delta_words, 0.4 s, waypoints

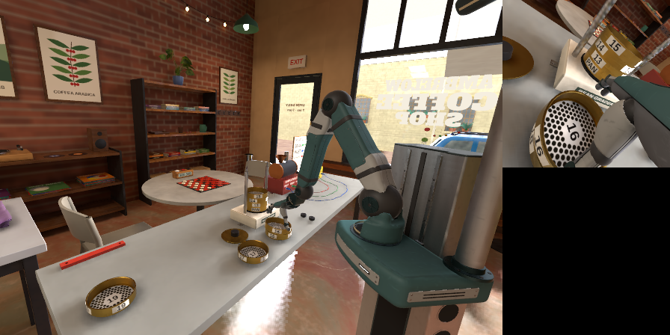R 145 489 980, -10 99 2, -45 -7 89, 96, tips 15 -37 106, 21 130 107, 4 130 108. Base. Camera 550, 1 22 97, 100 -4 0

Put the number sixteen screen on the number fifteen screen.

R right 1 down 13 tipaway 0t500501500i500500500m500500500 B500500500
